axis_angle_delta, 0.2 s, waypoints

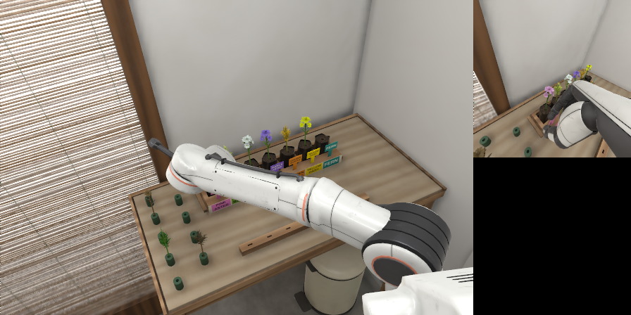R 643 271 163, 33 25 -91, 55 -84 -3, 4, tips 21 48 176, 22 85 178, 9 62 106, -14 57 94, -30 56 84. Base. Camera -80 356 918, 70 -19 -68, -33 -94 -8

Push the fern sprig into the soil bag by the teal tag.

position: -0.5 0.8 -0.3; rotation: -0.02 -0.05 1.00 9.5; gripper: 0.4; thumb: -0.1 0.0 0.0; index: -0.1 0.1 0.0; middle: -0.1 0.0 0.0; ring: 0.0 0.0 0.1; little: 0.0 0.0 0.0
base: 0.0 0.0 0.0
